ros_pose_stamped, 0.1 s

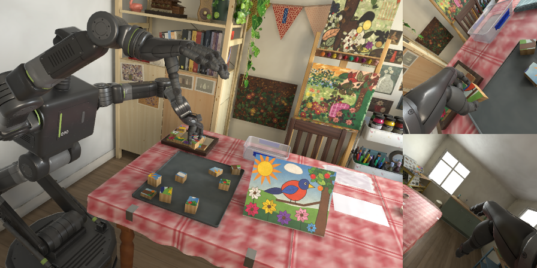R 749 -243 552, 63 8 -77, 76 15 63, 96, tips 15 -12 123, 21 106 124, 4 106 125, -13 107 122, -28 104 102. L 511 375 102, 1 -1 -100, -34 -94 0, 27, tips 15 -18 124, 15 -76 126, 7 -44 66, -10 -42 59, -21 -41 54. Base. Camera 960 -785 702, -31 86 -41, 91 39 12
right_pose: {position: {x: 0.7487, y: -0.2428, z: 0.5515}, orientation: {x: 0.603, y: 0.723, z: 0.246, w: 0.231}}
right_gripper: {position: 0.0960}
right_thumb: {thumb_x: 0.0150, thumb_y: -0.0121, thumb_z: 0.1230}
right_index: {index_x: 0.0211, index_y: 0.1057, index_z: 0.1242}
right_middle: {middle_x: 0.0040, middle_y: 0.1064, middle_z: 0.1253}
right_ring: {ring_x: -0.0125, ring_y: 0.1067, ring_z: 0.1216}
right_little: {little_x: -0.0281, little_y: 0.1044, little_z: 0.1022}
left_pose: {position: {x: 0.5112, y: 0.3753, z: 0.1018}, orientation: {x: 0.985, y: -0.173, z: 0.003, w: 0.003}}
left_gripper: {position: 0.0269}
left_thumb: {thumb_x: 0.0154, thumb_y: -0.0178, thumb_z: 0.1241}
left_index: {index_x: 0.0150, index_y: -0.0758, index_z: 0.1257}
left_middle: {middle_x: 0.0066, middle_y: -0.0438, middle_z: 0.0655}
left_ring: {ring_x: -0.0103, ring_y: -0.0416, ring_z: 0.0586}
left_little: {little_x: -0.0214, little_y: -0.0408, little_z: 0.0535}
base: {forward: 0.0000, left: 0.0000, turn_left: 0.000}

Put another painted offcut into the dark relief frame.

right_pose: {position: {x: 0.7489, y: -0.2424, z: 0.5514}, orientation: {x: 0.602, y: 0.723, z: 0.246, w: 0.231}}
right_thumb: {thumb_x: 0.0149, thumb_y: -0.0120, thumb_z: 0.1231}
right_index: {index_x: 0.0211, index_y: 0.1056, index_z: 0.1243}
right_middle: {middle_x: 0.0039, middle_y: 0.1063, middle_z: 0.1253}
right_ring: {ring_x: -0.0126, ring_y: 0.1067, ring_z: 0.1216}
right_little: {little_x: -0.0282, little_y: 0.1043, little_z: 0.1022}
left_pose: {position: {x: 0.4740, y: 0.4411, z: 0.1014}, orientation: {x: 0.993, y: -0.117, z: 0.001, w: 0.001}}
left_gripper: {position: 0.0124}
left_thumb: {thumb_x: 0.0156, thumb_y: -0.0242, thumb_z: 0.1234}
left_index: {index_x: 0.0162, index_y: -0.0692, index_z: 0.1244}
left_middle: {middle_x: 0.0066, middle_y: -0.0438, middle_z: 0.0654}
left_ring: {ring_x: -0.0101, ring_y: -0.0415, ring_z: 0.0586}
left_little: {little_x: -0.0209, little_y: -0.0400, little_z: 0.0541}
